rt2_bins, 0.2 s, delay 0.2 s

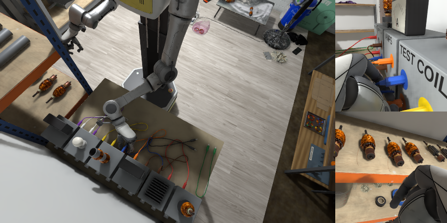R 326 -330 847, 12 17 -98, 82 -57 0, 13, tips 16 30 122, 18 72 124, 7 47 80, -11 44 71. L 676 282 831, 60 20 -78, 5 -98 -21, 0, tips 18 -39 122, 19 -61 123, 7 -48 68, -11 -47 60. Base. Camera 739 484 1720, -38 -13 -92, -49 87 8

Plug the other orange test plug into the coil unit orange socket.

0 128 128 128 128 128 128 221 128 128 128 128 128 128 128 128 128 128 128 128 126 128 128 128 128 128 255 127 132 130 127 125 131 128 128 129 128 128 129 128 128 128
